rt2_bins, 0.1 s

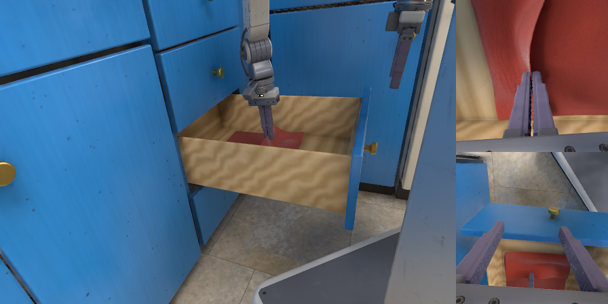R 472 -175 542, 6 5 -100, -70 71 -1, 78. L 672 53 376, -6 -5 -100, 70 71 -8, 2. Camera -11 373 742, 85 -23 -48, -33 -94 -12

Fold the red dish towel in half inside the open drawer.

0 128 128 128 128 128 128 7 133 134 128 133 122 128 255
